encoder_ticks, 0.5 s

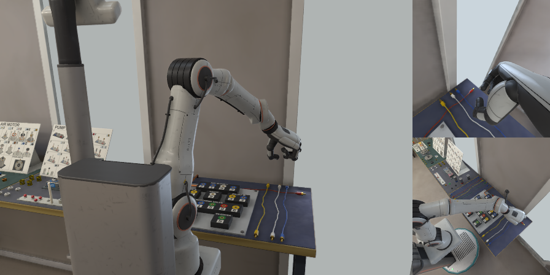R joints 21 10 106 153 -33 -90, 665 -260 1045, 32 11 -94, 36 -93 2, 11, tips 24 44 155, 25 90 157, 9 62 106, -14 57 94, -30 56 85. Torso joints 500. Base. Camera -601 -310 1477, 92 28 -26, 29 -96 -2
2282,2165,3257,3788,1669,1021,11,24,44,155,25,90,157,9,62,106,-14,57,94,-30,56,85,500,0,0,2048

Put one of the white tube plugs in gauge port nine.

2286,2168,3256,3811,1662,1002,11,24,44,155,25,89,157,9,62,106,-15,57,94,-30,56,85,500,0,0,2048
